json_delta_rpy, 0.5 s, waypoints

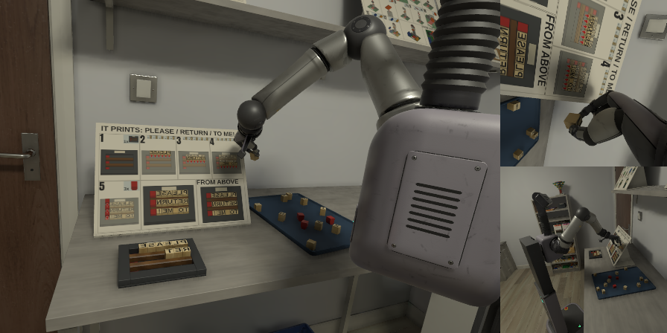R 491 -343 213, -18 -73 -66, 96 -28 5, 8, tips 13 25 104, 13 53 105, 5 38 52, -8 36 47. Base. Camera 74 439 379, 46 -86 -23, -86 -49 10

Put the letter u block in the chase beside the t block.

{"arm": {"position": {"x": 1.0, "y": 157.3, "z": -33.7}, "rotation": {"roll": 7.2, "pitch": -4.9, "yaw": -10.1}, "grip": 0.00, "thumb": {"thumb_x": 0.8, "thumb_y": 10.7, "thumb_z": -2.9}, "index": {"index_x": 1.5, "index_y": -10.0, "index_z": -3.0}, "middle": {"middle_x": 0.0, "middle_y": 0.0, "middle_z": -0.1}, "ring": {"ring_x": 0.0, "ring_y": 0.0, "ring_z": -0.1}}, "base": {"forward": 0.0, "left": 0.1, "turn_left": 0.0}}
